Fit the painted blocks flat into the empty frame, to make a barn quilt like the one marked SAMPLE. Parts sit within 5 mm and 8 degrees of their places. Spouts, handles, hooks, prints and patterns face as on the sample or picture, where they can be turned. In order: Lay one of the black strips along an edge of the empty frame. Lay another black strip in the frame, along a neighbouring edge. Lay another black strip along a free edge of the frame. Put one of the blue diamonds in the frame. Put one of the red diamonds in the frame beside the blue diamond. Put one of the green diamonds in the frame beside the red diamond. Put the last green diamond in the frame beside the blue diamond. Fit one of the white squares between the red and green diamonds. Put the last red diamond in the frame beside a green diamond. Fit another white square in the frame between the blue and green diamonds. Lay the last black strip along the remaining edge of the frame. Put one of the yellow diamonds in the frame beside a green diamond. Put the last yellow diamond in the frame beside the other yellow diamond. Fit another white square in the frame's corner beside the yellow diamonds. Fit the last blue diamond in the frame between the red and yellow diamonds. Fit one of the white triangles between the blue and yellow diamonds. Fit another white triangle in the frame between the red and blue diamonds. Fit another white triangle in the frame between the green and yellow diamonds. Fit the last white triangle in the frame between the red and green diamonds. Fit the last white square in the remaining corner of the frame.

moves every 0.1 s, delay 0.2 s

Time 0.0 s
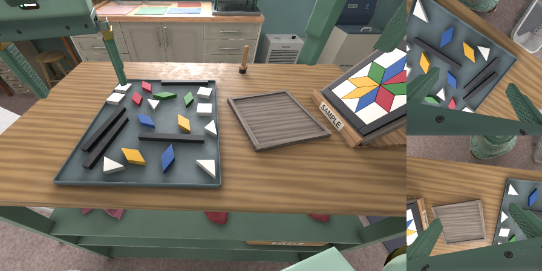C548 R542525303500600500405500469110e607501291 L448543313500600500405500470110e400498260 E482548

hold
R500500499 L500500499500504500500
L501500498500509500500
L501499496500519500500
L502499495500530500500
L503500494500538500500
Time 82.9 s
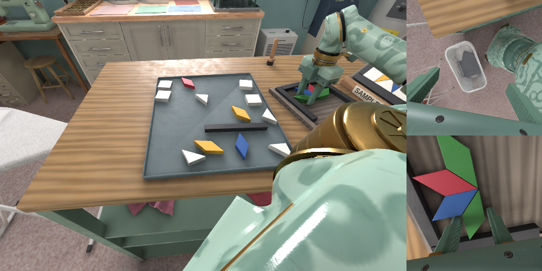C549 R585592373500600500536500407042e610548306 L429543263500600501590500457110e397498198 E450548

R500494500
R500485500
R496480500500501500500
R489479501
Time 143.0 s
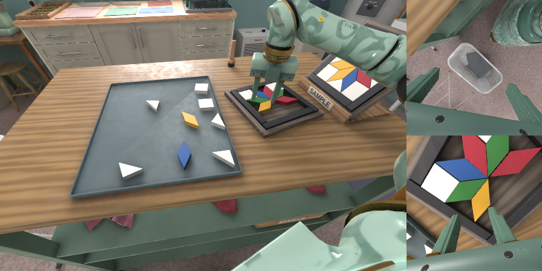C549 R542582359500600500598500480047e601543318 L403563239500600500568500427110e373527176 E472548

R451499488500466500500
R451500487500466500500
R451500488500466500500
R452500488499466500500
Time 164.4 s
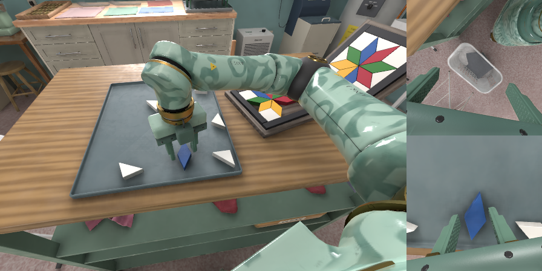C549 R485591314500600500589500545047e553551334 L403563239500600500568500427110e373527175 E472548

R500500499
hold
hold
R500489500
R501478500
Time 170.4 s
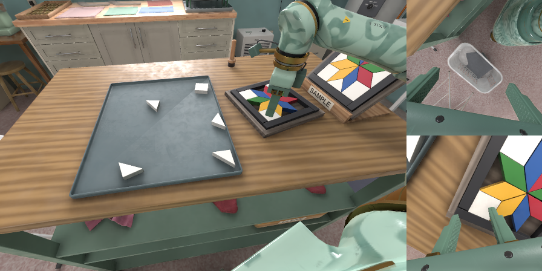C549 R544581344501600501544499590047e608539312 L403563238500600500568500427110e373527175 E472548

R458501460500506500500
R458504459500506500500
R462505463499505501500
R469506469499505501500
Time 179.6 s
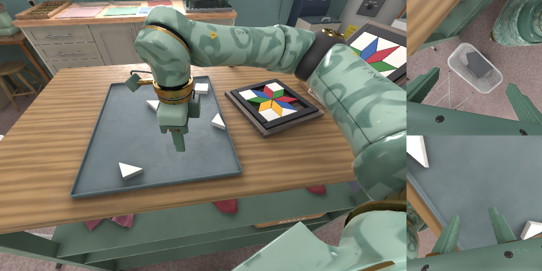C549 R483581315501600500508499600047e551539335 L403563238500600500568500427110e373527176 E472548

R452505477500509501500e449509486
R460506480500507501500
R472506486500505501500
R484505493
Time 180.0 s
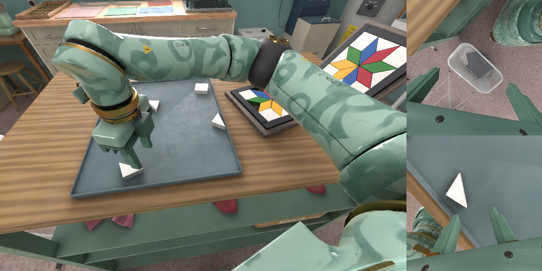C549 R461583304501600500521500598047e527541330 L403563239500600500568500427110e373527176 E472548

R493503498
R498501499500501501500
R500500500
hold
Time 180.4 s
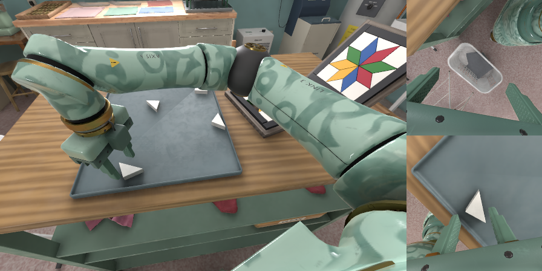C549 R453585300500600500525500597047e519543327 L403563239500600500568500427110e373527176 E472548

hold
R501503500
R501505499
R500508499
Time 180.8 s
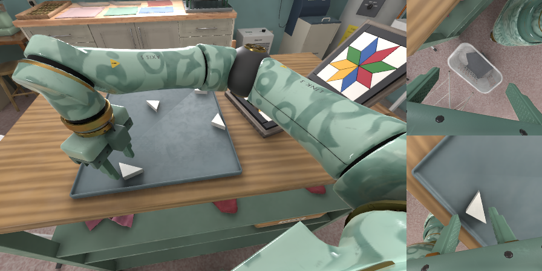C549 R453585300500600500526500597047e519543327 L403563239500600500568500427110e373527175 E472548

R500509500
R500509500
R501508500
R501506499
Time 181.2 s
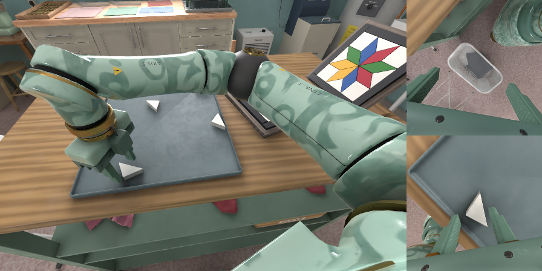C549 R453588300500600500526500597047e520545327 L403563239500600500568500427110e373527175 E472548

R500504500
R500502500
hold
hold
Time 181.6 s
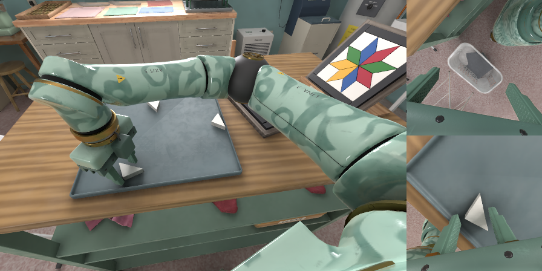C549 R453591300500600500526500596047e520547327 L403563239500600500568500427110e373527175 E472548

R500499499500499500460
R500499499500499500460
R500500500500500500468
R501500500
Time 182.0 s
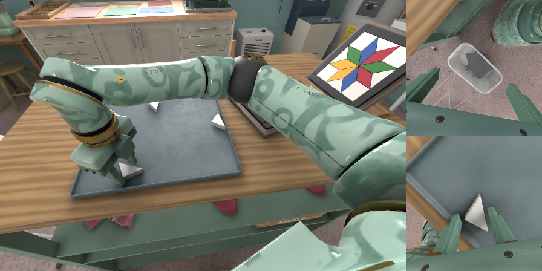C549 R453591300500600500526500597032e520547327 L403563239500600500568500427110e373527175 E472548

hold
hold
hold
R500489500
R501479501
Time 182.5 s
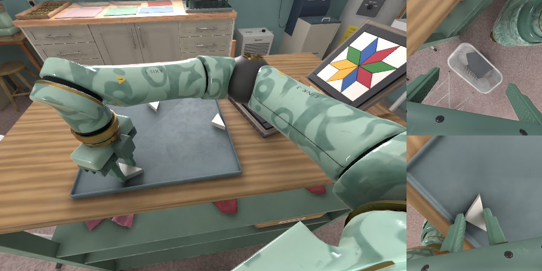C549 R453591300500600500526500597030e520547327 L403563239500600500568500427110e373527175 E472548

R506475504501499500500
R513478510500498500500
R524483520500495500500
R533489529500493499500e537493513
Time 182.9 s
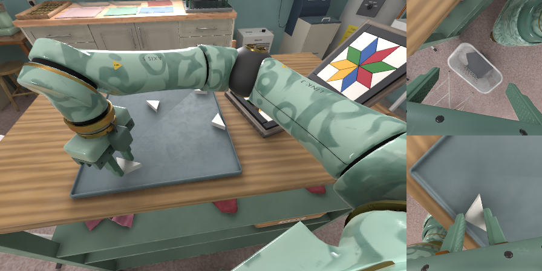C549 R454585301500600500525500597030e521542328 L403563239500600500568500427110e373527176 E472548

R540495535500492499500e544497513
R542498536500492499500
R543499537500491500500
R543500537500491499500
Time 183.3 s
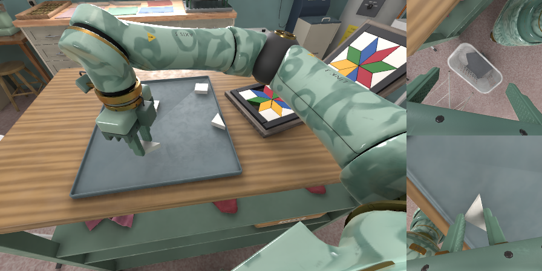C549 R466580312500600500516500599030e534539332 L403563238500600500568500427110e373527175 E472548

R543500537500491499500
R543499537500492499500
R543500536500492500500
R543499536500491500500
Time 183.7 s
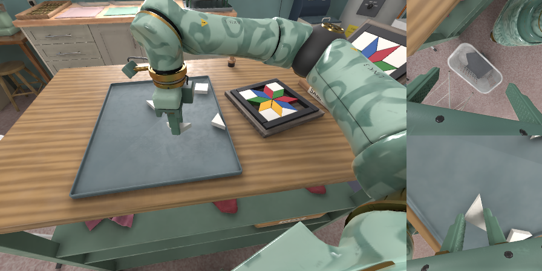C549 R484579328500600500504500600030e555537334 L403563238500600500568500427110e373527175 E472548

R543499536500491500500
R543499537500491499500
R543500537500492499500
R542500537500492500500
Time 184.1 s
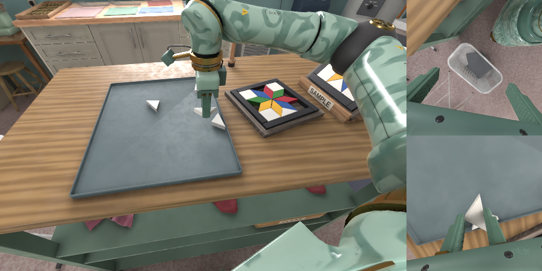C549 R501579343499600500491500600030e573535332 L403563238500600500568500427110e373527175 E472548

R542499536501491500500
R543500536501491499500
R543500536500491499500
R543501537500491500500
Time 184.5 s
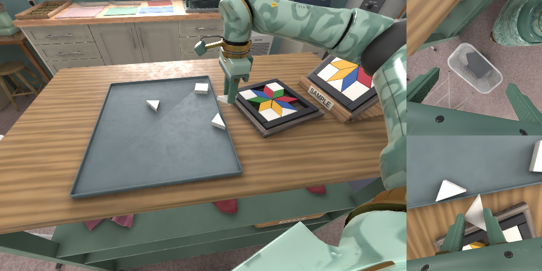C549 R519579358499600500479500598030e584533327 L403563238500600500568500427110e373527175 E472548

R542504536501491500500
R541507535501492499500
R534509530500493499500
R527510523500494499500
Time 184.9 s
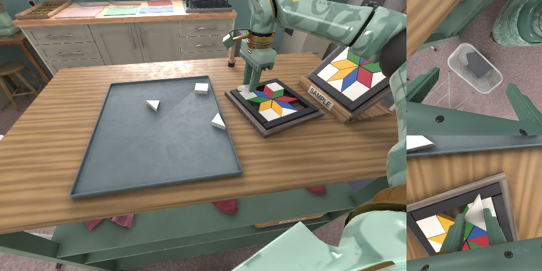C549 R537580374499600500467500594030e590533325 L403563238500600500568500427110e373527175 E472548

R517508515
R508505507501498500500
R502503502
hold
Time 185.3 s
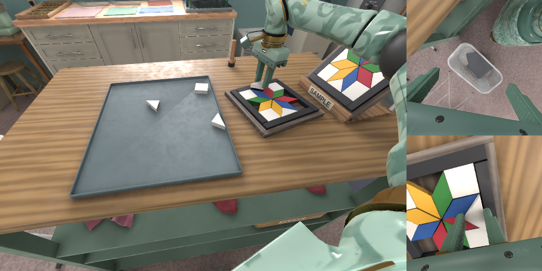C549 R548584384500600500459500591030e590534325 L403563238500600500568500427110e373527175 E472548

hold
R500499500
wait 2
R500501499
R500502498
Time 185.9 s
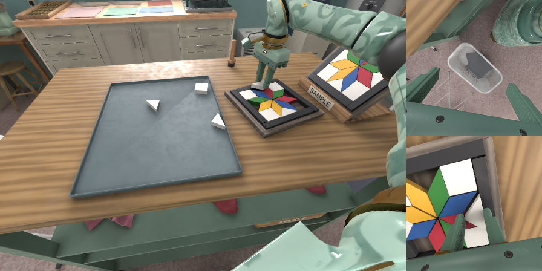C549 R549585385500600500458499591030e590534325 L403563238500600500568500427110e373527175 E472548

R500503498
R500503499
R500504499
R500504500
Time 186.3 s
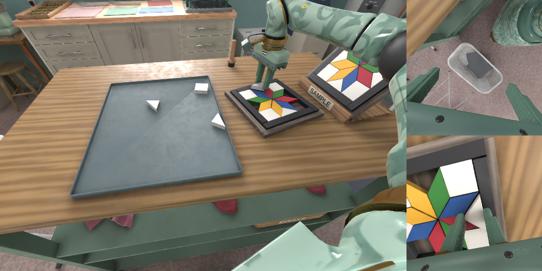C549 R549586385500600500458500591030e590535325 L403563238500600500568500427110e373527175 E472548

R500504500
R500504500
R500504499
hold
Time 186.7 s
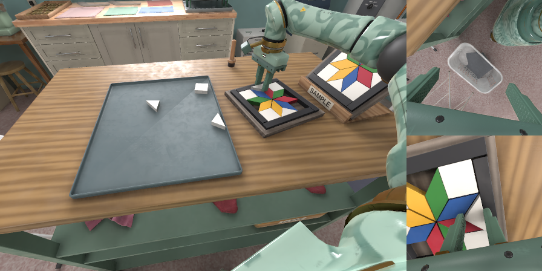C549 R549588385500600500458500591030e590535325 L403563238500600500568500427110e373527175 E472548

hold
hold
R500500500500500500510
R500500500500500500505
hold
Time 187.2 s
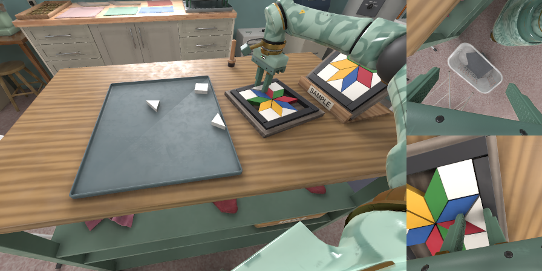C549 R549589384500600500458500591030e590536325 L403563238500600500568500427110e373527175 E472548

hold
R500495499
R500488499
R497483499500501500500
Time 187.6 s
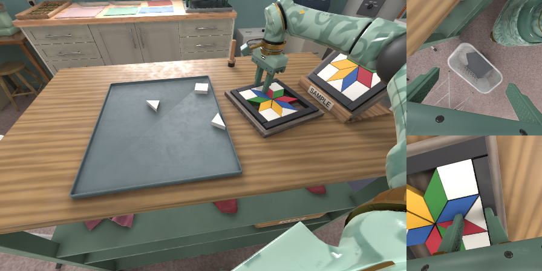C549 R549589385500600500458500591035e590536325 L403563238500600500568500427110e373527175 E472548

R490483498500504500500
R479487496500508500512
R466491493500513500500
R457494491500517500500
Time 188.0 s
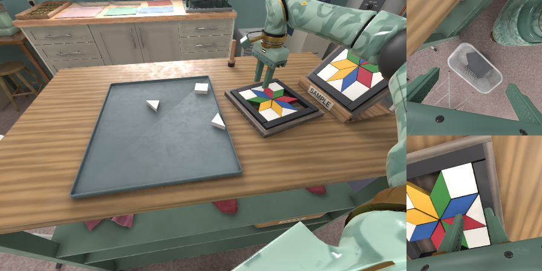C549 R548584384500600500459499591035e589534325 L403563238500600500568500427110e373527175 E472548

R452497490500518500500
R451499489500519500500
R451500489500519500500
R451500490501519500500
